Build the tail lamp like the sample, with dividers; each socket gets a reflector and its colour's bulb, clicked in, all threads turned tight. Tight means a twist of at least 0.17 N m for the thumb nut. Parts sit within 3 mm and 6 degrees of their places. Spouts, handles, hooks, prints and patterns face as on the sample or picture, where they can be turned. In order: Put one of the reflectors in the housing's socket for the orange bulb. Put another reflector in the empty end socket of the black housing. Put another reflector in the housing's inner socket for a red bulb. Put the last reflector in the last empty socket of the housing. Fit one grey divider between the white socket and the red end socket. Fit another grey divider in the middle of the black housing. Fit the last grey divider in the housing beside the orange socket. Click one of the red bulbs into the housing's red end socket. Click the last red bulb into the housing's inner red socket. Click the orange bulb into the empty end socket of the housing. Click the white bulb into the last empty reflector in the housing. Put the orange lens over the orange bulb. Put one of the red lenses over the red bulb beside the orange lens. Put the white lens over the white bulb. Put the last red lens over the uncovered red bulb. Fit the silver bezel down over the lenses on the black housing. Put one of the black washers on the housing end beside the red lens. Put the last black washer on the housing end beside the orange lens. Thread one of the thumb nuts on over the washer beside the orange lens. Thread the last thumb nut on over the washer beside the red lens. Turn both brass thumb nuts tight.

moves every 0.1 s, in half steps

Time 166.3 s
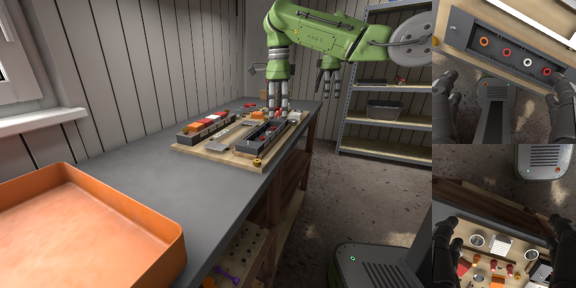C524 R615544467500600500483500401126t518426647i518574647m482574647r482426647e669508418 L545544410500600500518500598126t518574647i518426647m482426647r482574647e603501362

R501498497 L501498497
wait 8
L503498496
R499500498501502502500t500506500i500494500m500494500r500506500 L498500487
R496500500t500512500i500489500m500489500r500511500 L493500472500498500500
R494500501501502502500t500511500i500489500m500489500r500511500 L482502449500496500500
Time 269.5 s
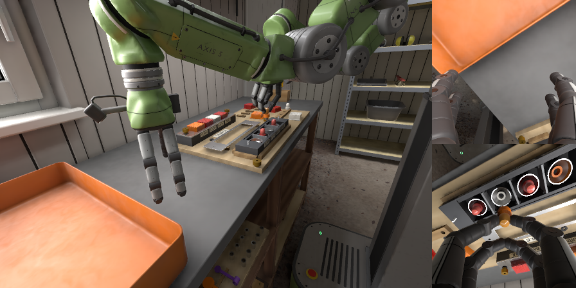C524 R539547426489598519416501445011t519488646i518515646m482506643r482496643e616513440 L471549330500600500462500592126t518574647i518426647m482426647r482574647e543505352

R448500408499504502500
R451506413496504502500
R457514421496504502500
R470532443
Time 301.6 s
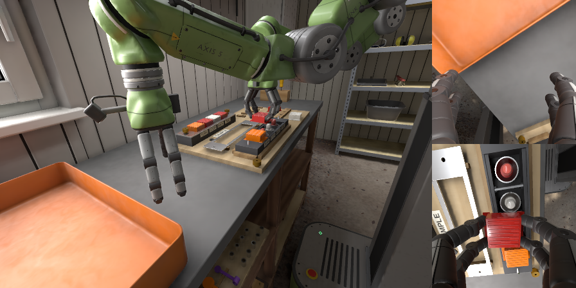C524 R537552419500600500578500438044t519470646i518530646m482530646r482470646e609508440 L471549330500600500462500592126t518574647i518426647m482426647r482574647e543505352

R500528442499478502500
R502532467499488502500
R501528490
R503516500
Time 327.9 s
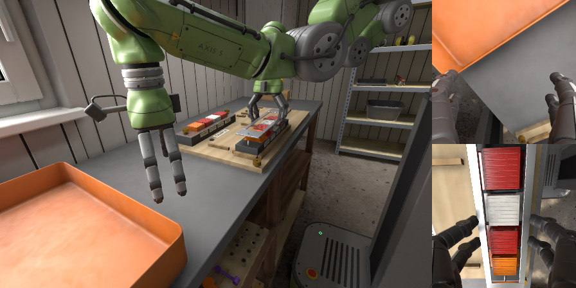C524 R541556419499600500583501445069t519457646i518543647m482543647r482457647e615506440 L471549330500600500462500592126t518574647i518426647m482426647r482574647e543504352

hold
R503498500
hold
R504498501
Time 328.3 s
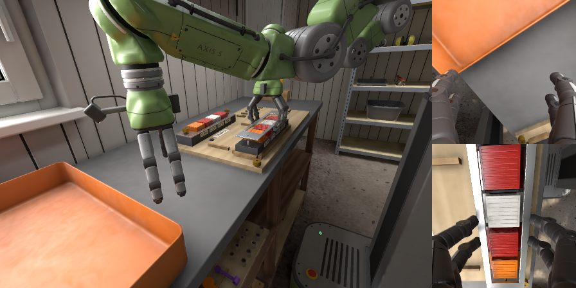C524 R541557419499600500583501444069t519457646i518543647m482543647r482457647e615507440 L471549330500600500462500592126t518574647i518426647m482426647r482574647e543504352

R504502501
R504508501
R503510503
R502510501
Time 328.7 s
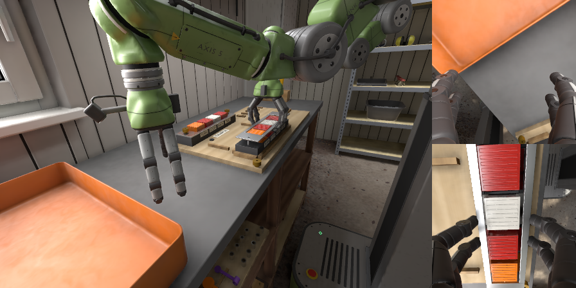C524 R541559419499600500583501444069t519457646i518543647m482543647r482457647e615507441 L471549330500600500462500592126t518574647i518426647m482426647r482574647e543504352

R503510500
R504512501500498500500
R504514501
R504516501
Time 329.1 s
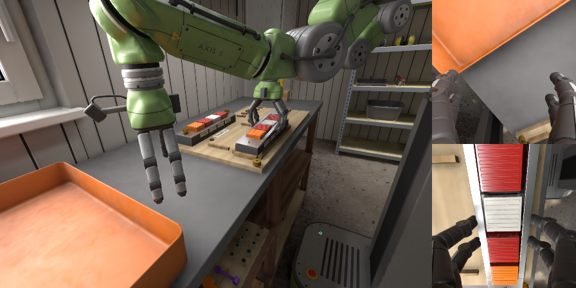C524 R541561419499600501583501444069t519458646i518543646m482543647r482457647e615508440 L471549330500600500462500592126t518574647i518426647m482426647r482574647e543504352

R502498501500500500500
R504492501t500518498i500477495m500475495r500528494
Rt500516498i500480495m500480495r500525494
Ri500481495r500519495
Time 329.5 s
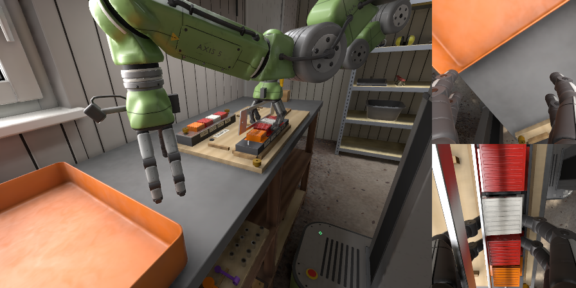C524 R541561419499600501583501444045t519468646i518529645m482530646r482470646e615508440 L470549331500600500462500592126t518574647i518426647m482426647r482574647e543504352

hold
Rm500481495
Rt500511498i500485496m500484496r500515496
Rt500503499i500495499m500495499r500505499
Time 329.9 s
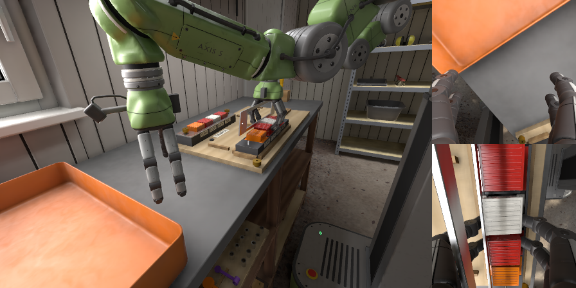C524 R541561419499600501583501444045t519468646i518529645m482530646r482470646e615508440 L471549330500600500462500592126t518574647i518426647m482426647r482574647e543504352

Rt500496501i500506501m500506501r500494501
R504494501i500506501
R506488500499500502500
R506484500
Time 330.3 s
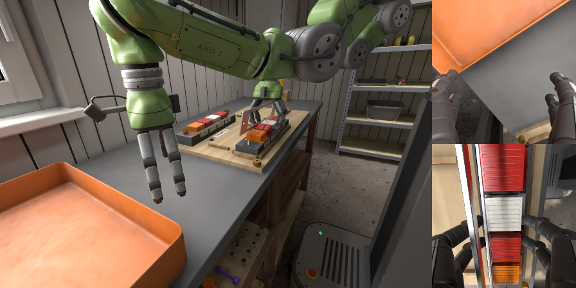C524 R541560419499600501583501444054t519464647i518534647m482535646r482464647e616508441 L471549330500600500462500592126t518574647i518426647m482426647r482574647e543504352

R504484501t500502500i500499500m500498500r500503500
Rm500498500r500503500
R504498501
hold
